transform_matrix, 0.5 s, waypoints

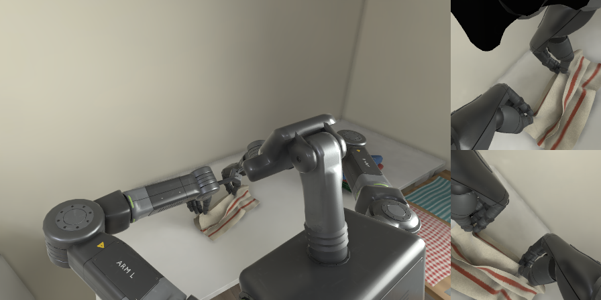R 554 -112 62, 2 1 -100, 97 25 2, 0, tips 15 38 125, 21 51 125, 6 50 126, -12 47 122, -28 49 109. L 530 18 64, 1 0 -100, -97 23 -1, 0, tips 15 -40 125, 22 -51 126, 2 -48 125, -13 -47 122, -27 -49 109. Base. Camera -58 285 675, 73 -45 -51, -55 -84 -5
right matrix: -0.254 0.967 0.018 0.554 0.967 0.254 0.006 -0.112 0.001 0.018 -1.000 0.062; gripper: 0.000; thumb: 0.015 0.038 0.125; index: 0.021 0.051 0.125; middle: 0.006 0.050 0.126; ring: -0.012 0.047 0.122; little: -0.028 0.049 0.109
left matrix: -0.231 -0.973 0.012 0.530 -0.973 0.231 0.000 0.018 -0.003 -0.011 -1.000 0.064; gripper: 0.000; thumb: 0.015 -0.040 0.125; index: 0.022 -0.051 0.126; middle: 0.002 -0.048 0.125; ring: -0.013 -0.047 0.122; little: -0.027 -0.049 0.109
base: 0.000 0.000 0.000

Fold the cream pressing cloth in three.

right matrix: -0.254 0.967 0.009 0.546 0.967 0.254 0.003 -0.112 0.000 0.009 -1.000 0.085; thumb: 0.020 0.075 0.105; index: 0.019 0.032 0.115; middle: 0.005 0.038 0.120
left matrix: -0.231 -0.973 0.010 0.521 -0.973 0.231 0.000 0.018 -0.003 -0.009 -1.000 0.087; thumb: 0.020 -0.078 0.104; index: 0.018 -0.028 0.114; middle: 0.005 -0.039 0.120
